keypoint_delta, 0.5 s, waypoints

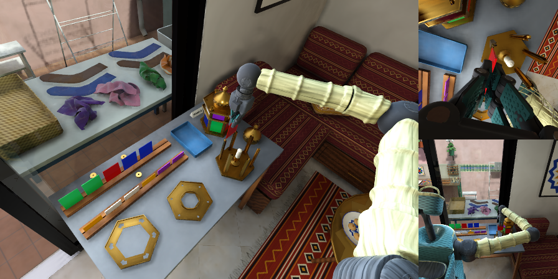R 203 689 676, 0 100 0, 73 0 -69, 2. Base. Camera 948, 10 77 63, 99 -13 0

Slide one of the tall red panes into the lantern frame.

R501511500502501497496501503 B500500499
